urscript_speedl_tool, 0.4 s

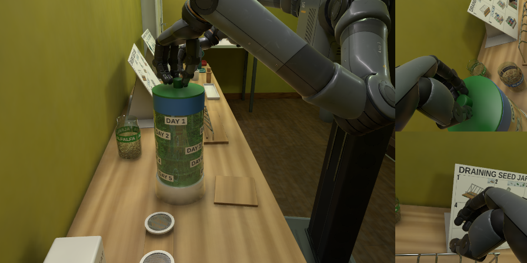R -39 245 1036, -21 91 -36, -94 -9 32, 23, tips 16 27 123, 25 66 125, 6 66 125, -14 67 121. L -40 166 630, -6 100 0, 74 4 -67, 18, tips 17 -29 123, 25 -63 125, 6 -64 125, -13 -57 121. Base. Camera 1273, 0 43 90, 100 -1 0

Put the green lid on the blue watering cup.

speedl(in_tool([0.000, 0.000, 0.000, 0.00, 0.00, 0.00]), a=5) # right
rq_move(194) # right
set_thumb([0.000, 0.000, 0.000]) # right
set_index([0.000, 0.000, 0.000]) # right
set_middle([0.000, 0.000, 0.000]) # right
set_ring([0.000, 0.000, 0.000]) # right
speedl(in_tool([0.000, 0.000, 0.000, 0.00, 0.00, 0.00]), a=5) # left
rq_move(175) # left
set_thumb([0.000, 0.014, 0.000]) # left
set_index([0.003, -0.016, 0.000]) # left
set_middle([0.000, -0.016, 0.000]) # left
set_ring([-0.003, -0.027, 0.000]) # left
set_base([0.000, 0.000, 0.000])
